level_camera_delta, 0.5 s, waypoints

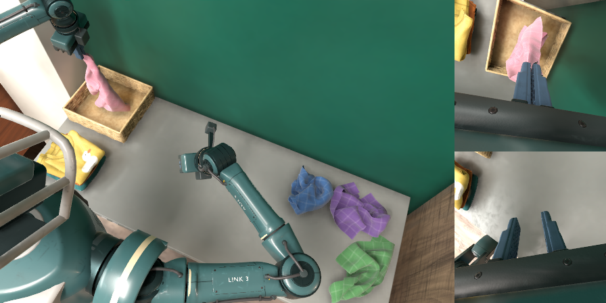R -62 935 473, -38 85 37, 91 29 28, 31. L -392 835 776, -5 99 13, 32 -11 94, 2. Base. Camera 1911, 4 88 48, 100 -5 0

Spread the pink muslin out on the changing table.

R512501486529478503500 L513436483501490490498 B500500500
